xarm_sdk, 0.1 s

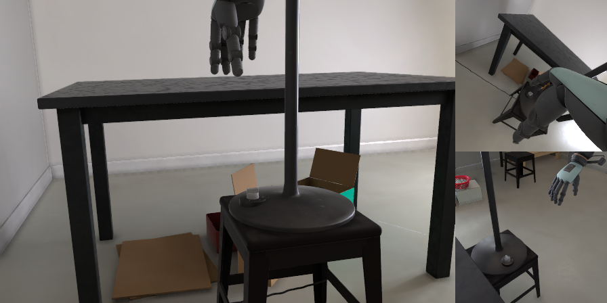R 218 344 752, 0 0 -100, 100 1 0, 96, tips 15 -11 124, 26 104 125, 5 104 125, -16 104 122, -39 100 104. Base. Camera -429 487 769, 95 -20 -22, -21 -98 -2
arm.set_servo_cartesian([218.0, 343.6, 752.5, -179.9, 0.2, 90.8])
arm.set_gripper_position(850)
arm.move_thumb(15.1, -10.7, 123.5)
arm.move_index(25.7, 103.7, 125.0)
arm.move_middle(5.0, 104.1, 125.3)
arm.move_ring(-15.9, 103.7, 121.8)
arm.move_little(-39.2, 99.8, 104.2)
base.move(0.0, 0.0, 0.0)

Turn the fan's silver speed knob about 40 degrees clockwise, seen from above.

arm.set_servo_cartesian([247.3, 330.5, 752.6, -180.0, 0.8, 93.5])
arm.set_gripper_position(718)
arm.move_thumb(15.1, 0.2, 124.1)
arm.move_index(24.7, 93.3, 125.6)
arm.move_middle(5.0, 93.5, 125.3)
arm.move_ring(-14.9, 93.7, 121.8)
arm.move_little(-37.8, 93.6, 107.1)
base.move(-0.1, 0.2, 0.0)
